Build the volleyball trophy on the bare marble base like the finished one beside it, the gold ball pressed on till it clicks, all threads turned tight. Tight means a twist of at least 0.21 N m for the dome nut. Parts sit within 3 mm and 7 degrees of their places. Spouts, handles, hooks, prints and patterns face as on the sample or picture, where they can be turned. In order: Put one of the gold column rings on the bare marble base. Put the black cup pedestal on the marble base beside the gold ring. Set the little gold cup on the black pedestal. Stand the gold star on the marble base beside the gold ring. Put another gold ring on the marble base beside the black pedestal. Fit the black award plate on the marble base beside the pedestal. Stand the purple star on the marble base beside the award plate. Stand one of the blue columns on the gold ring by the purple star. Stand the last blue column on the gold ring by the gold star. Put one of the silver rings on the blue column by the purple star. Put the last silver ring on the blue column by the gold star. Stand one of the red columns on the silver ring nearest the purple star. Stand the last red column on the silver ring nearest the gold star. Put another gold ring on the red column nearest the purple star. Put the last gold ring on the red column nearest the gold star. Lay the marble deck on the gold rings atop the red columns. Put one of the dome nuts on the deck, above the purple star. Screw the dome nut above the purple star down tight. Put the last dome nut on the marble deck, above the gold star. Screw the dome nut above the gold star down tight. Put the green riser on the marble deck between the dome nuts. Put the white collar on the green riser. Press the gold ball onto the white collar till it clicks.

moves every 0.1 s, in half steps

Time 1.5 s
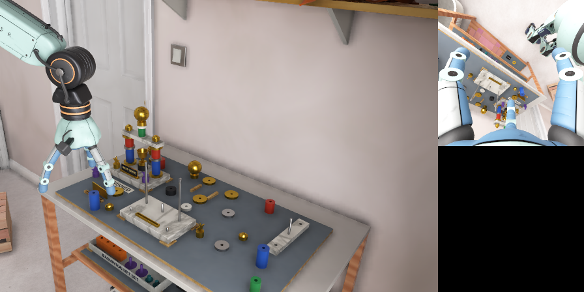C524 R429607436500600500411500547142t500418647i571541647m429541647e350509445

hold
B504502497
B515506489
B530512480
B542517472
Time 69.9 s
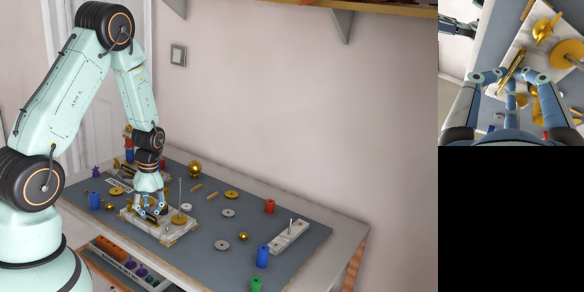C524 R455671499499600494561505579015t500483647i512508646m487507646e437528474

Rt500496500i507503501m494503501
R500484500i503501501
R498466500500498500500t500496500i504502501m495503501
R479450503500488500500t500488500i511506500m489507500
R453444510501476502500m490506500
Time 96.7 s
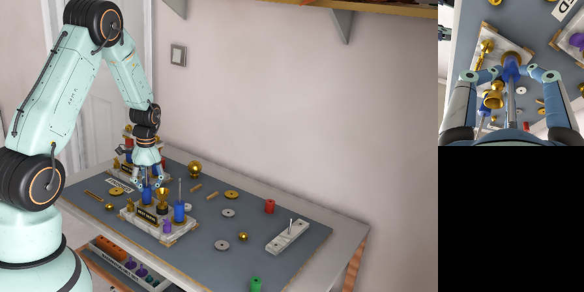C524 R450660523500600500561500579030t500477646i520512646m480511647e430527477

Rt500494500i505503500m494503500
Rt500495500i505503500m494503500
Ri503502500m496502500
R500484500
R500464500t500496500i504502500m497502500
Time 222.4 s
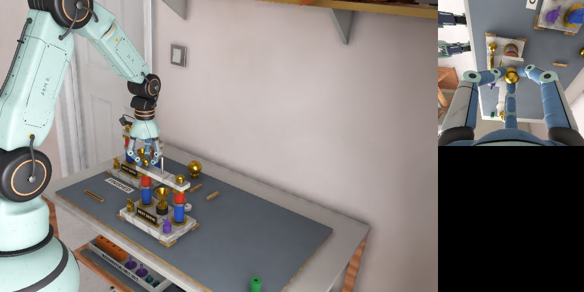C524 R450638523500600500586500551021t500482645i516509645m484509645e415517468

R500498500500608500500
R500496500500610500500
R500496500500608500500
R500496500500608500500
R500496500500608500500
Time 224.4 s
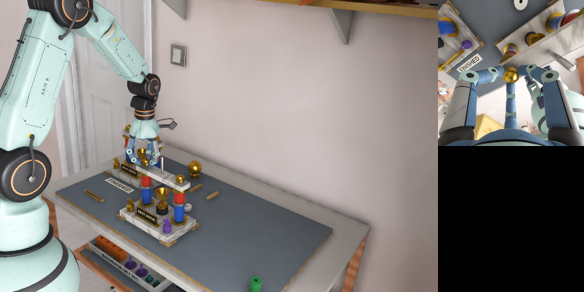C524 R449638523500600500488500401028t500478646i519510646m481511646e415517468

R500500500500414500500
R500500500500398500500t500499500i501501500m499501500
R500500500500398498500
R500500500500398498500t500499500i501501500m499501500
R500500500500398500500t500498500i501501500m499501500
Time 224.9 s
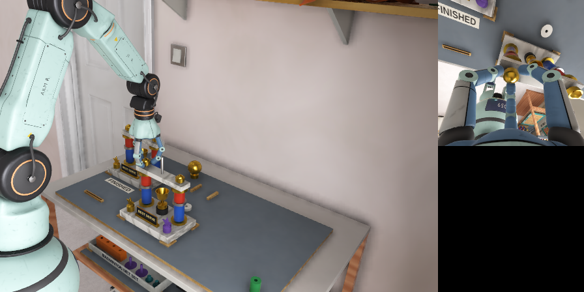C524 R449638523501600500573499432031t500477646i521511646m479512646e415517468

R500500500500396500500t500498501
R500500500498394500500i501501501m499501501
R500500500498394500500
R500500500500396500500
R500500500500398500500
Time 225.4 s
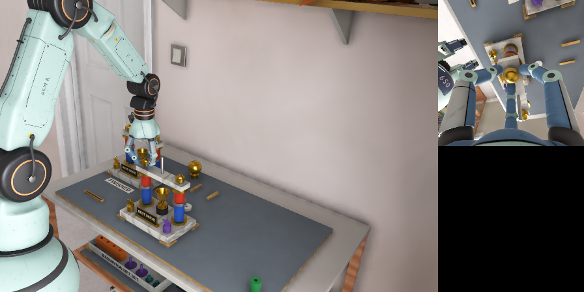C524 R449638523501600500597499524034t500475647i522512647m478513647e415517468

R500500500500398500500
R500500500500396500500
R500500500500396500500
R500500500498396500500
R500500500498396500500
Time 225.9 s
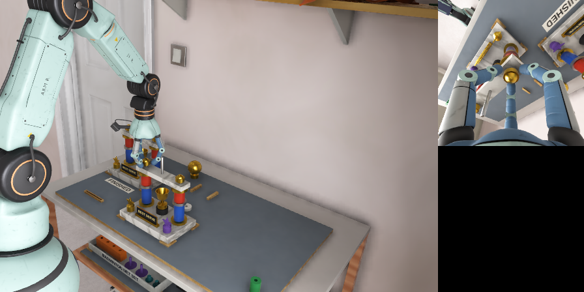C524 R449638523501600500535500594034t500475647i522512647m478513647e415517468

R500500500500398500500
R500500500500396500500
R500500500500396500500
R500500500500396500500
R500500500500396500500
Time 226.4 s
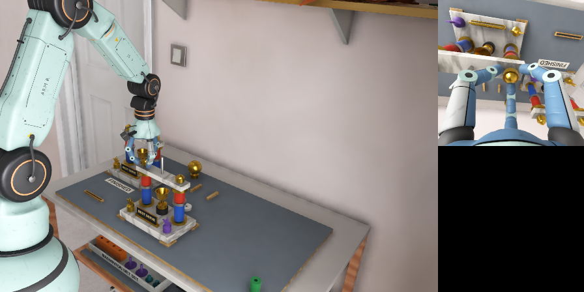C524 R449638523500600500449500586034t500475647i522512647m478513647e415517468

R500500500500396498500
R500500500500396498500
R500500500498404500500t500505500i495497500m505497500
R500500500498436500500
R500500500500472500500t500505500i495497500m505497500
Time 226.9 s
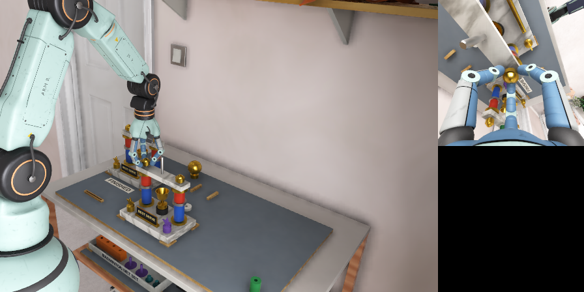C524 R449638523501600500401501516026t500479647i518510647m481511647e415517468

R500500500500490500500t500504498i494497497m506496497
R500500500500502500500t500511495i485492492m515491492
R500500500500542500500t500515493i481489489m520489488
R500498500500586500500t500515493i482489489
R500498500502606500500i482489489m519488488
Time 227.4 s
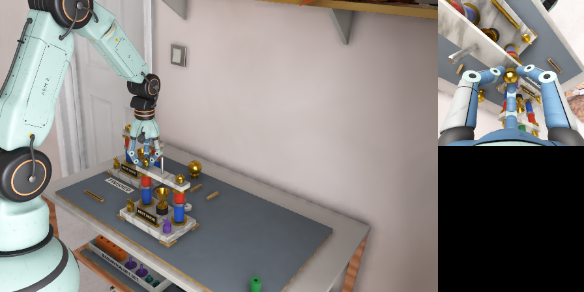C524 R449638523500600500415501553022t500481646i516509646m484510646e415517468

R500498500502608500500t500517491i479488487m521486486
R500498498500608500500t500519490i477487485m523485485
R500498498500608500500t500521489i474485482m526483482
R500498500500608500500t500521488i474484481m527482481
R500498500500610500500
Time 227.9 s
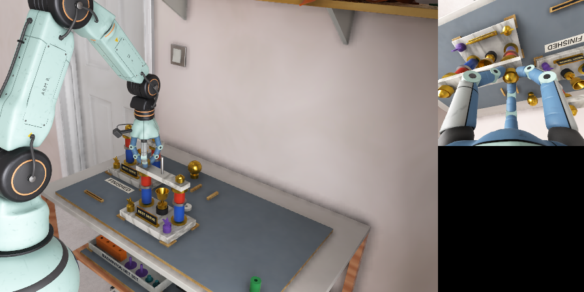C524 R449638523501600500491500600021t500481646i516509646m484510646e415517468

R499496498500608500500m526482481
R499496498502610500500
R499498498502608500500
R499496498500608500500
R498496500500608502500
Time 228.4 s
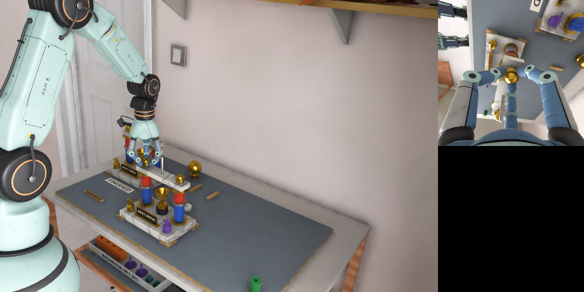C524 R450638523501600500580499560021t500482645i516509646m484511646e415517468

R498496500502608500500
R499496498500608500500
R498496500500608500500
R498496500500608500500
R498496500502608500500
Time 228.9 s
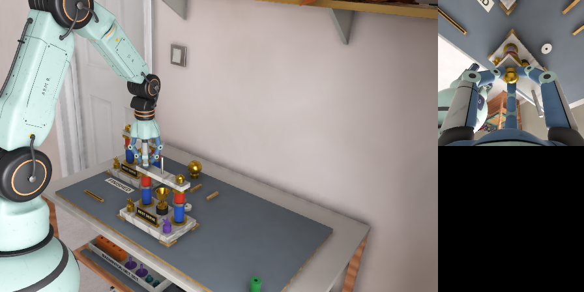C524 R450638523501600500589499454021t500482645i516509646m485511646e415517468

R498496500502608500500
R498496500500610500500
R498496500500608500500t500521488i474483481m525481480
R498496500500608500500
R498496500500610500500
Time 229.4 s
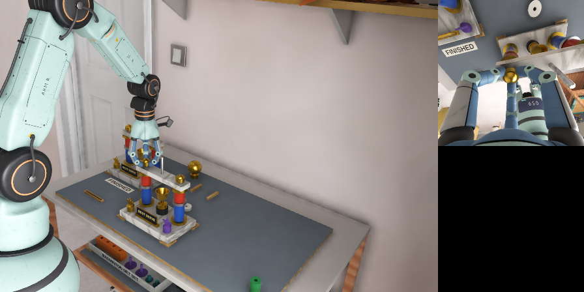C524 R449638523500600500506500400021t500481645i516509646m485510646e415517468

R500496500500602500500
R500496500500564500500
hold
Rt500520490i476486484m522482484
Rt500515493i482489489m517485489
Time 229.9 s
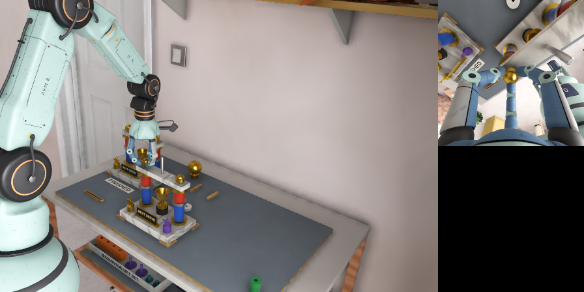C524 R449638523500600499468500405021t500481646i516509646m484510646e415517468

hold
Rt500516492
R500494502i482488489
R500492502
Rt500517492i480487488m519485487
Rt500519490i478486485m522483484
Rt500522488i475484482m525482481
Ri474484481
R500494500502496500500t500512495i486491492m514490492
R500494500502490500500t500499500i500500501m500500501
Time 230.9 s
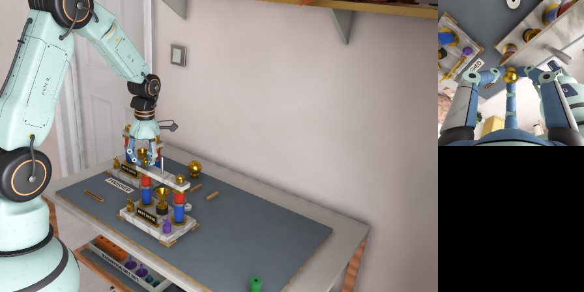C524 R449638523500600499469500405021t500481646i516509646m484509646e415517468

R500494502500486500500t500498500i502501500m498501500
R500496502500482500500t500496500i504502500m497502500
R500500500500462500500m497501499
R500502500500428500500t500499500
R498502500500406500500i502500500m498501500
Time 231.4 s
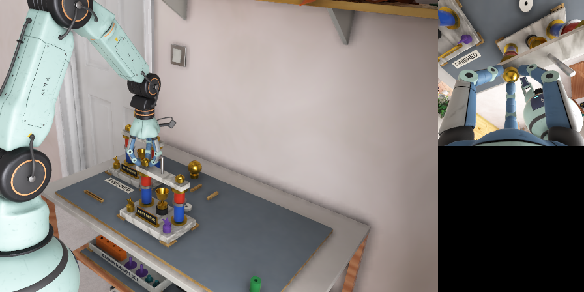C524 R450637523500600500503500400030t500476646i520512647m480511646e415517468

R498500500500396498500t500499500i502501500
R500500498500396498500m499501500
R500500498498396500500m499501500
R500500500498396500500t500499500
R500500502500394500500
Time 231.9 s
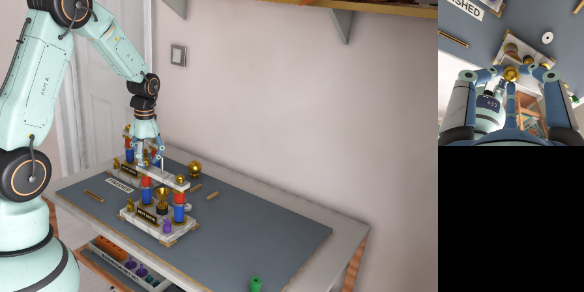C524 R449637523501600500585499447034t500475646i522512647m478512646e415517468

R500500500500394500500
R500500498500396500500
R500500500500396500500
R500500500500396500500
R500500500498396500500
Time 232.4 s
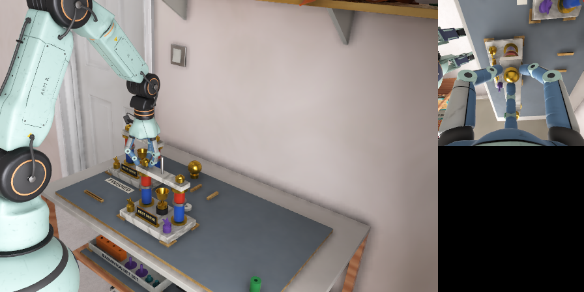C524 R449637523501600500591499541034t500475646i522512647m478513647e415517468

R500500500498394500500
R500500500500396500500
R502500500500396500500
R500500500500394500500
R500500500500396500500
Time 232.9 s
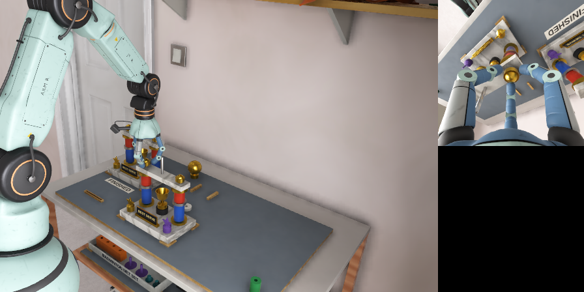C524 R449637523500600500515500599034t500475646i522512647m478513647e415517468

R500500500500396500500
R500500500498396500500
R500500500499394498500
R500500502500396500500
R500500500500396500500
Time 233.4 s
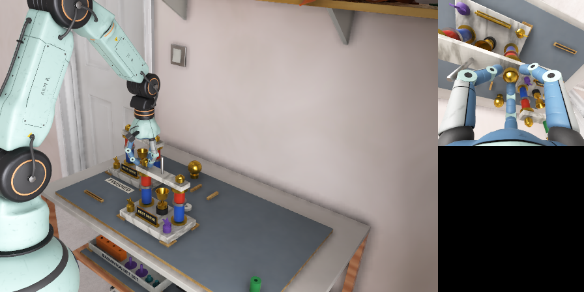C524 R449637523501600500432501574034t500475646i522512647m478513647e415517468

R500500500500396500500
R500498500500418500500t500504500i496497500m504498500
R500500500500454500500
R500500500500482500500t500504500i496498500m504498500
R500500500500492500500t500504500i496498500m504498500
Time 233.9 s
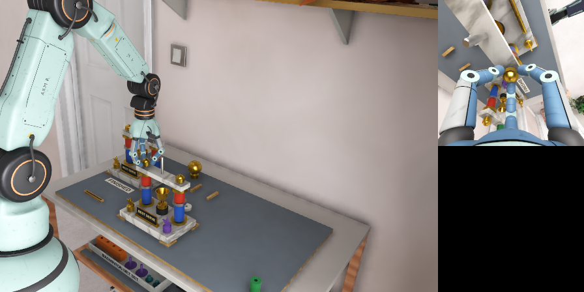C524 R449637523500600500401500512026t500479646i518510647m482511647e415517468

R500500500500522500500t500503499i494497498m505497498
R500500500500568500500t500510496i486492493m513492493
R500500500500596500500t500515492i479488487m520488487
R500500500500608500500t500515492i479489487m520487487
R500498500500610500500t500517491i477487485m522485486
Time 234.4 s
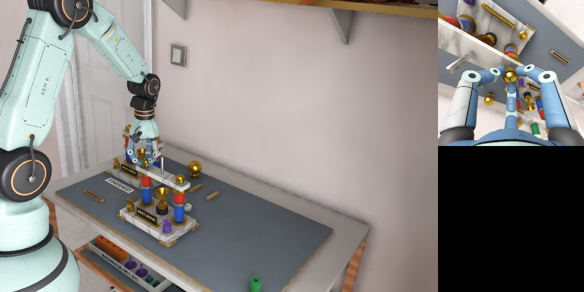C524 R449638523500600500427500568021t500481645i516509646m484511646e415517468

R500498500500608500500t500520489i474486482m524483483
R500498500500610500500t500521488i473485480m526482481
R500498498500610500500
R500498498500608500500
R500498498502608500500i473484481m525482481
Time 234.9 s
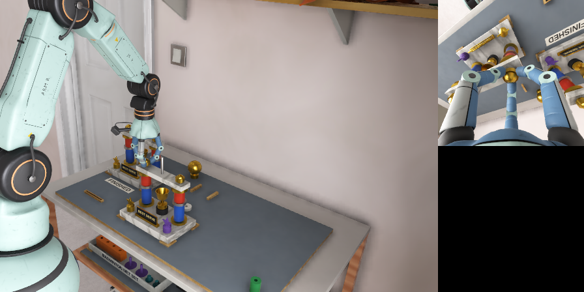C524 R449638523500600500519500598021t500481645i516509646m485511645e415517468

R500496498502610500500
R500496498500610500500
R500498498500610500500
R499496498500608500500m524481482
R499496498500608500500
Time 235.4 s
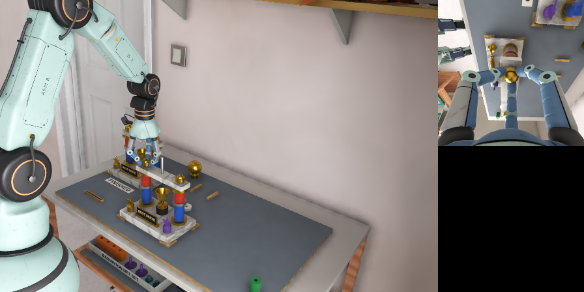C524 R450638523501600500594499534021t500481645i516509646m485511645e415517468

R499498498500610500500
R499496498502608500500
R499496498502608500500
R499496498500608500500
R498496500500610502500
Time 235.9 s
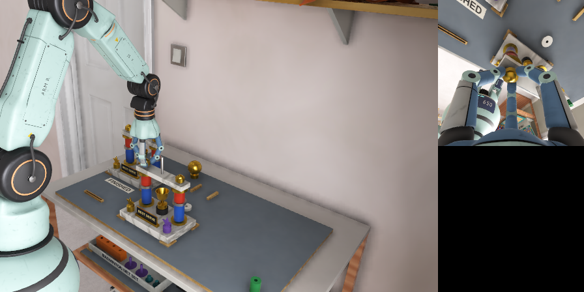C524 R450638523501600500578499437021t500481645i516509646m485510645e415517468

R498496500500610500500
R498496500500610500500m523480482
R498496500502608500500
R498496500502608500500
R498496501500586500500
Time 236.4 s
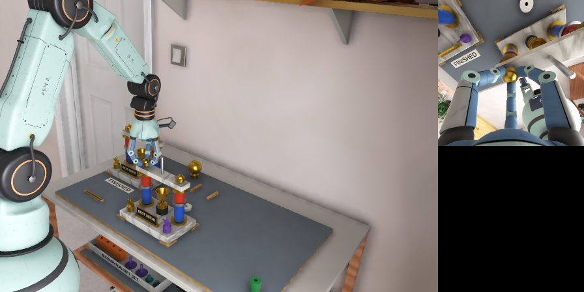C524 R450638523500600500496500400021t500481645i516509646m485510645e415517468

R498496501500540500500
R498496501500510500500
hold
hold
R500496502500492500500t500511495i485492492m513489492
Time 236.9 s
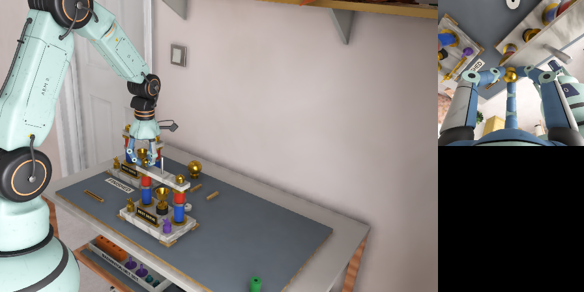C524 R450638523500600500468500405021t500481645i516509646m485510645e415517468

R500498502500484500500t500499500i499500500m501500500
R498498501500482500500t500498500i502501500m498501500
R498498501500476500500t500497500i503501500m498502500
R500500500500444500500
R500500500500410500500
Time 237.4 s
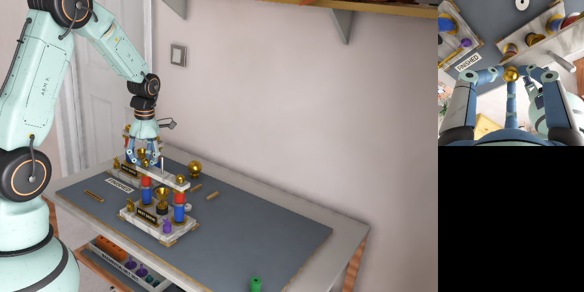C524 R449638523500600500495500400028t500477646i519511646m482512646e415517468

R500500500500396500500t500501500
R500500500500392500500t500499500i502501500m498501500
R500500500500392500500m497501500
R500500500500392500500i502501500
R500500500500392500500t500499501i501501500
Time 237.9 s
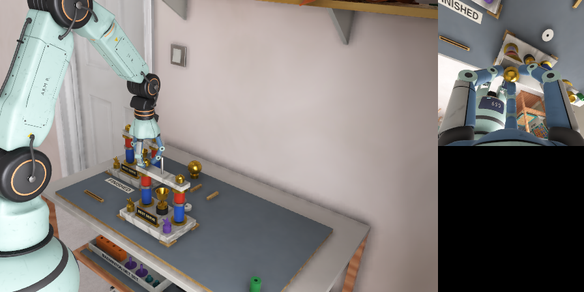C524 R449638523500600500581500441032t500476646i521512646m480513646e415517468

R500500500500392500500t500499501i501501500m499500501
R500500500500392500500
R500500500500394500500t500499500
R500500500500394500500
R500500500500394500500
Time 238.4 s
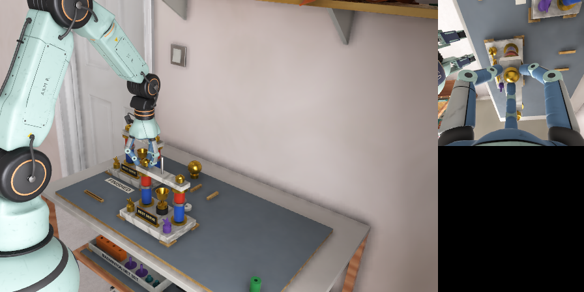C524 R449638523500600500592500538034t500475646i522512646m478513647e415517468

R500500500500394500500
R500500500500392500500
R500500500498392500500
R500500500499392498500
R500500500500394500500
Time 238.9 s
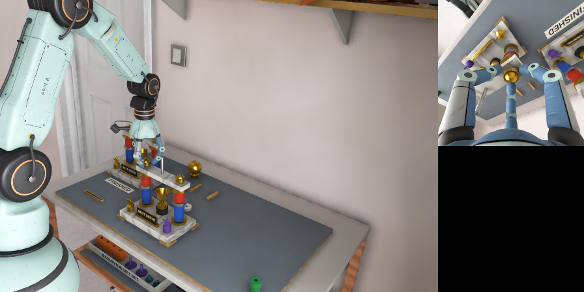C524 R449638523501600500517500598034t500475646i522512646m478513647e415517468

R500500500500392500500
R502500500500392500500
R500500500500392500500
R500500500500394500500
R500500500500392500500
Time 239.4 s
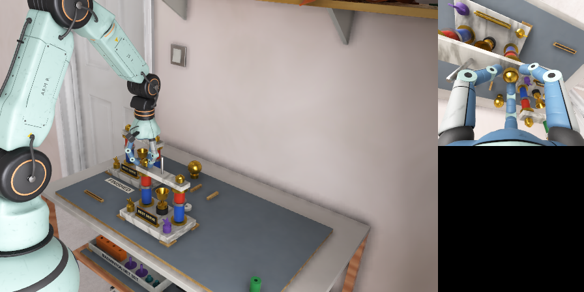C524 R449638523500600500433500574034t500475646i522513646m478513647e415517468

R500500500500394500500
R500500500500400498500t500504500i496498500m505497500
R500500500500434498500
R500500500500470500500t500504500i496498500
R500500500500488500500t500504500i496498500m503498499
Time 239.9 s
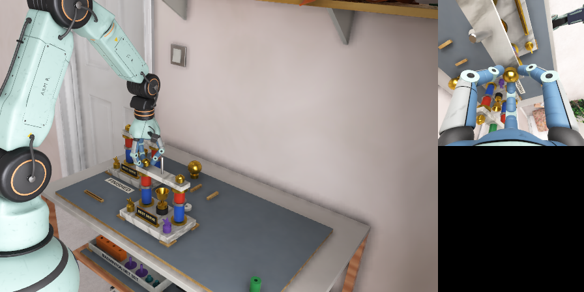C524 R449638523500600500400500501027t500478646i518511646m482511647e415517468

R500500500500502500500t500504499i495497498m506496497
R500500500500540500500t500510495i487493493m515491492
R500500500500580500500t500516492i481489488m522487487
R500500500500600500500
R500498500500602500500t500516492i478489487m523485485
